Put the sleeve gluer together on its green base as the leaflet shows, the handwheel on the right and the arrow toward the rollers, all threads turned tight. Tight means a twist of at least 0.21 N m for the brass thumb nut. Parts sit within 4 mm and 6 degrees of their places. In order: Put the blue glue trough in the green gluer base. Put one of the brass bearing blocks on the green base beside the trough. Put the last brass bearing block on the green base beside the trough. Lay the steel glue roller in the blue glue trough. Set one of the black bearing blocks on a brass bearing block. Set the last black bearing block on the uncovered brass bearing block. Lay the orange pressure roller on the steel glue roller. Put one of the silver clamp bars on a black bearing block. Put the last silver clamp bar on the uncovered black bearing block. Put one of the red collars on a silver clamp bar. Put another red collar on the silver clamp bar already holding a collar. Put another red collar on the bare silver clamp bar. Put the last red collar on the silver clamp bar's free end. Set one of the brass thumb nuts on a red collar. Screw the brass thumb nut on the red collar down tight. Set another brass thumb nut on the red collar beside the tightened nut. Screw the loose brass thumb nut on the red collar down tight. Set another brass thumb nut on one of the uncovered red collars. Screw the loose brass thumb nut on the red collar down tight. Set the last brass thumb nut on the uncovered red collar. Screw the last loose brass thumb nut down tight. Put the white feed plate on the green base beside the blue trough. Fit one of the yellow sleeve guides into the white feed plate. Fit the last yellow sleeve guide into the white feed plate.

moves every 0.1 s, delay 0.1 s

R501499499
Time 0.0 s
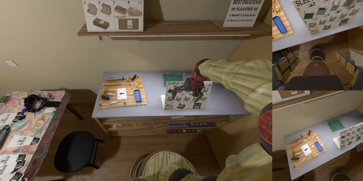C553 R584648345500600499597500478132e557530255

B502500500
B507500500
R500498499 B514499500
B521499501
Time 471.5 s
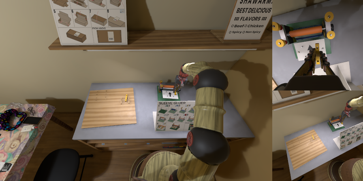C553 R600700403500600500598500480013e574574316

R500505498
hold
hold
hold
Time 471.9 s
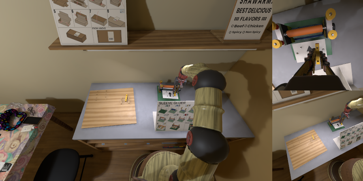C553 R600703403500600500598500480013e575576317

hold
R500498499
R499498500
hold
R500498499500499500500
hold
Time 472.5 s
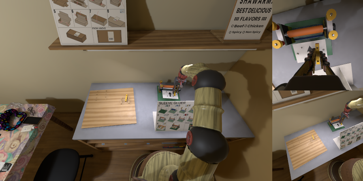C553 R600703403500600500598500480013e574576317

hold
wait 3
R500503499
R500508499
R500510498
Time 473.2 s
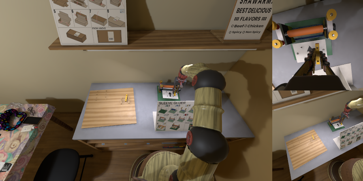C553 R600704403500600500598500481013e575576317

R500507499501501501500
R500505499
R501504498
R501504499
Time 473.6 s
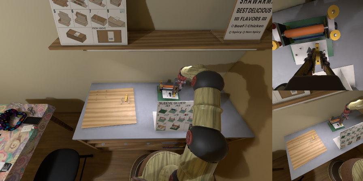C553 R600708403500600500598500480013e575578318

R501504499
R500503499
hold
hold
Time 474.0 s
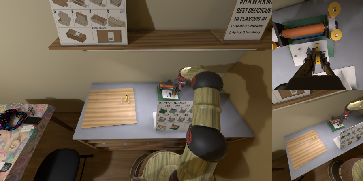C553 R600710403500600500598501480013e575579319

hold
R500500499
R500502499
R500503499
R501503499
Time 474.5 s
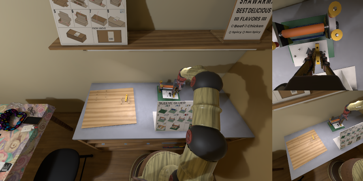C553 R600711403500600500598500480013e575580319

hold
hold
R501501499500500499510
R501501499500500499509
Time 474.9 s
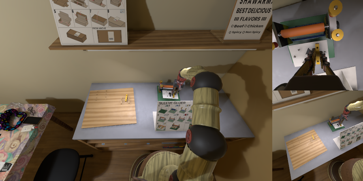C553 R600712404499600500598501480013e576581320

hold
hold
hold
R500499498
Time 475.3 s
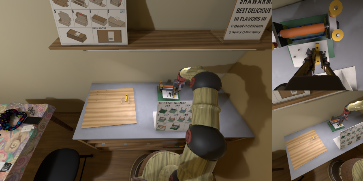C553 R600712404500600500598500480016e576581320

hold
hold
hold
hold
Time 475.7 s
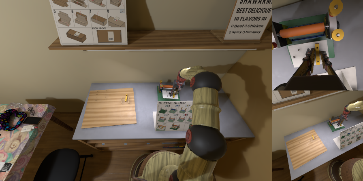C553 R600712403500600500598500480022e575581320

R501486499
R501474499
R501461499
R499459498
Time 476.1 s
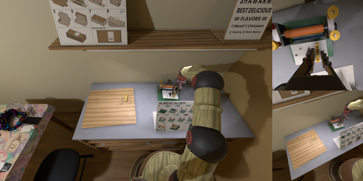C553 R600706403500600500598500480022e575578318

R497460499
R493468499500500500510
R484479500
R474488500500499500500
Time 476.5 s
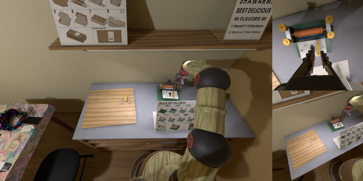C553 R598692403501600501598500480022e573570314

R460494500
R451497500500498501500
R444498500
R443498500
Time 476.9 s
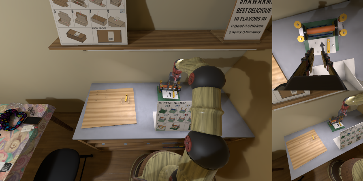C553 R581690404500600501598500482032e566567312

R442498501500499500500
R442499501500498500500
R443499501500498501500
R443500500500498501500
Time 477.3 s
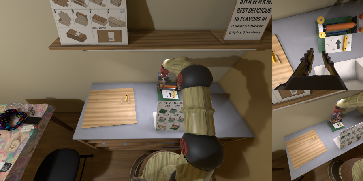C553 R558690405501600501599499484032e555566313

R443501500500498501500
R443504500
R444507501500498501500
R444510501
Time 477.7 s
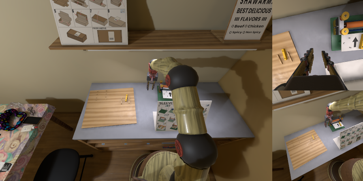C553 R534691406501600500599499486032e544567314

R445512501500498501500
R445515500
R446518500501498501500
R447520500
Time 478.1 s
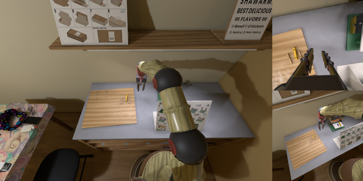C553 R512698407501600500599499489032e533573317

R450520500500498501500
R453518501
R459516501
R464514500501499501500
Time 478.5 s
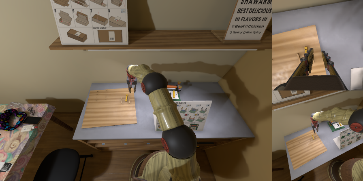C553 R492706407501600499600499491032e522582320

R471510499
R477508499501499501500
R484505499
R489503500
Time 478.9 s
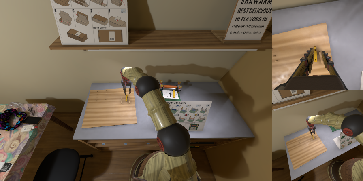C553 R480711408501600500600499492032e516588322

R494500499
hold
hold
hold
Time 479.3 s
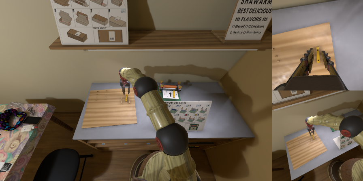C553 R478712408500600500600500492032e514590322

hold
hold
hold
R501498499
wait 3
R502509499
R502519499
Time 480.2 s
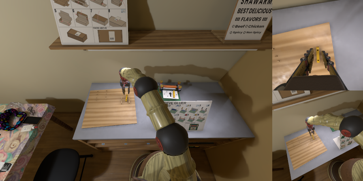C553 R478712408500600500600500492032e514590322

R502527499
R501524500
R501519499
R501512498
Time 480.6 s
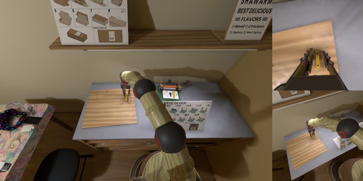C553 R478723408500600500600500492032e513596324

hold
hold
R500498499
R501499499500501500468
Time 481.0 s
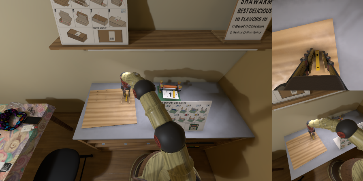C553 R478726408500600500600500492032e513598325

hold
hold
hold
hold
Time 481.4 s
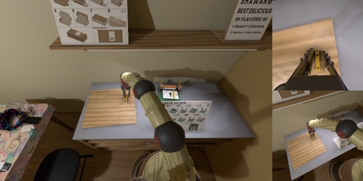C553 R478726408500600500600500491032e513598325

hold
hold
hold
hold
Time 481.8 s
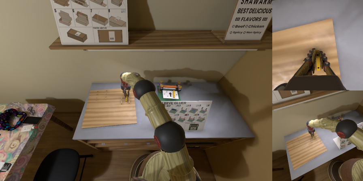C553 R478726408500600500600500491014e513598325

hold
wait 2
R500485499
R501473499
R501460499
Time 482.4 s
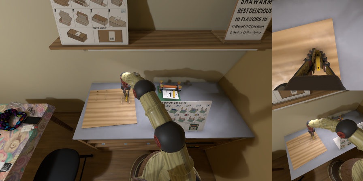C553 R478725408500600500600500491013e513597325

R504460497
R511462499
R520469499500499500500
R532477500
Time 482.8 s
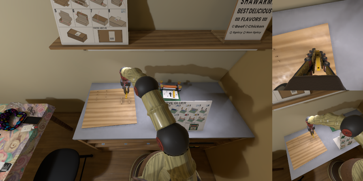C553 R480710409500600501600500491013e515588322

R542481501500499500500
R550483500499499500500
R555482501500498500500
R557482501500498499500
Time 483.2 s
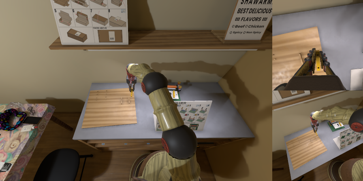C553 R495702409499600501600501493013e524580319

R557482500500498499500
R557484500
R557486500500499499500
R558487501499498499500
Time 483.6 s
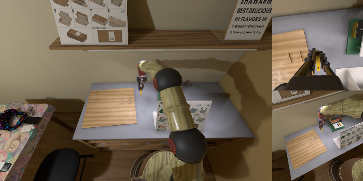C553 R518695410499600501600501495013e535573318

R558489501
R559491501500498500500
R559493500
R559494500500498499500
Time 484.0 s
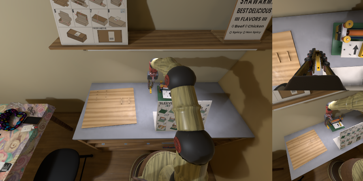C553 R541692410499600500600501498013e546571317

R559495501
R558496501500498499500
R556497501
R549498500
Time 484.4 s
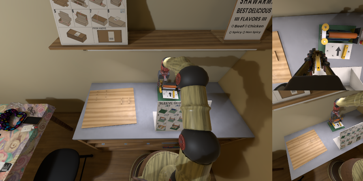C553 R564690411499600500600501500013e557571317

R540501500500499499500
R528509500
R517519499
R508525499
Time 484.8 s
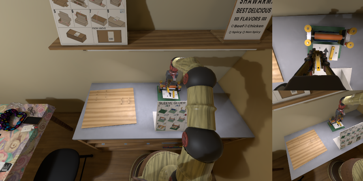C553 R581692412499600500600501502013e565573318

R503523500
R501517498
R500511498
hold
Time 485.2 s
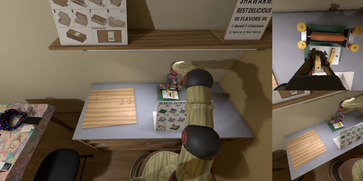C553 R583702411500600500600500502013e566578321

hold
R501498499
hold
hold
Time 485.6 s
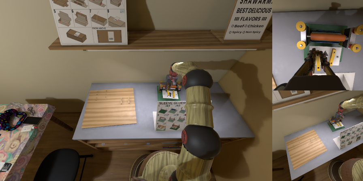C553 R583703412500600500600500502013e566579321

hold
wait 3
R501503499
R501508499
R501510499
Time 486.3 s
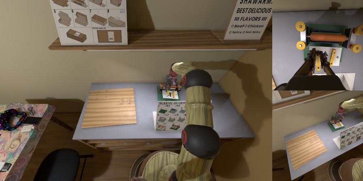C553 R583704412500600500600500502013e566579322

R501507500
R500504499
R500504498
R500504498
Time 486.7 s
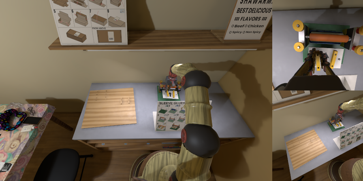C553 R583708412500600500600500502013e567581323

R501505499
hold
hold
hold
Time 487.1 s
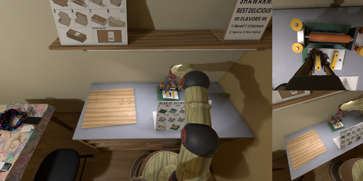C553 R583710412500600500600500502013e567583323

R500500499
R500502499
R500504499
R501503499
R501501499
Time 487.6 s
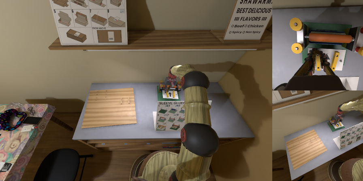C553 R583712412500600500600500502013e567584324

hold
hold
R501500499501499500510
R501500499501499500509
hold
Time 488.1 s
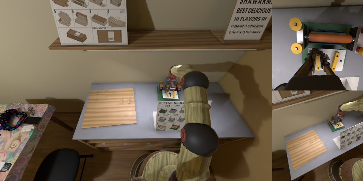C553 R583712412500600500600500502013e567584324

R501500499500500500500
hold
hold
hold
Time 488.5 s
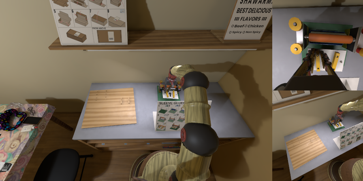C553 R583712412500600500600500503022e567584324

hold
hold
R501489498
R501478498
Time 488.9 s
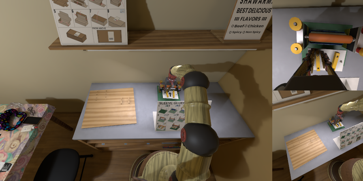C553 R583712412500600500600500503023e567584324

R500464498
R500458496500500500540
R500452493500500500540
R500452488500500501540
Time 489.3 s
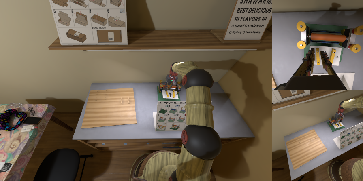C553 R583701411500600500600500503023e566577320

R500455485500500501540
R500460484499500500540
R500469487499500500540
R500479491499500500540
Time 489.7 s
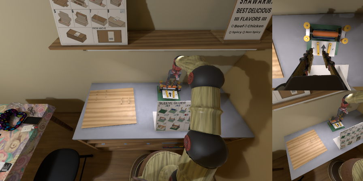C553 R582683407500600501600500503040e565566312

R501489495500500500540
R501495498500500500540
R501498499500500500540
R501499498500500500540
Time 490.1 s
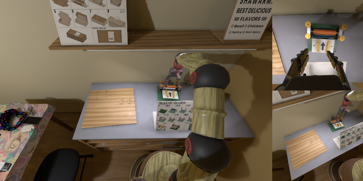C553 R582677405500600501600500503076e565563309

R500498498500500500540
R500498498500500500539
hold
hold
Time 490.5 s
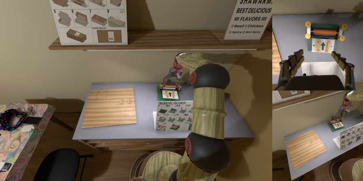C553 R582677405500600500600500503111e565563309

hold
hold
hold
hold
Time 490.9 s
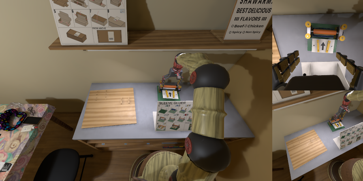C553 R582677405500600500600500503132e565563309

hold
hold
hold
hold
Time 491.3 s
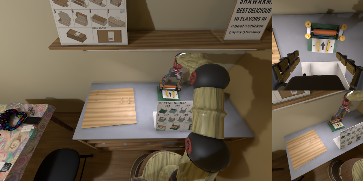C553 R582677405500600500600500503132e565563309

hold
hold
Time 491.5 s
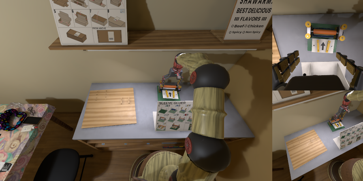C553 R582677405500600500600500503132e565563309

hold
hold
hold
hold
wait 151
done
